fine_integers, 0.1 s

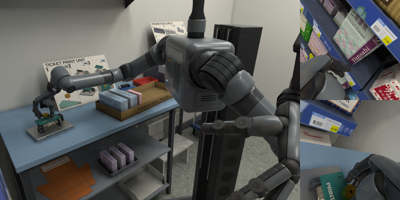R 694 -244 79, -1 -1 -100, 98 -21 -1, 38, tips 17 19 124, 26 74 125, 6 74 125, -13 40 67. L 226 536 349, 87 -28 -40, -11 -91 41, 96, tips 17 13 122, 29 -106 123, 6 -107 125, -18 -107 121. Camera 367 745 542, -18 -90 -39, -98 19 0
69429,-24377,7904,-24380,-19786,271,3818,1710,1930,12354,2601,7423,12497,560,7374,12453,-1310,4022,6672,22598,53588,34889,23194,1744,14134,9600,1684,1263,12196,2906,-10597,12349,560,-10689,12459,-1799,-10703,12099

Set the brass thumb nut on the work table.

69405,-24440,7900,-24381,-19781,273,3348,1710,2330,12354,2501,6923,12497,560,6974,12453,-1312,4022,6681,22662,53628,34895,23192,1745,14137,9600,1683,1261,12196,2905,-10594,12350,560,-10686,12460,-1800,-10704,12098
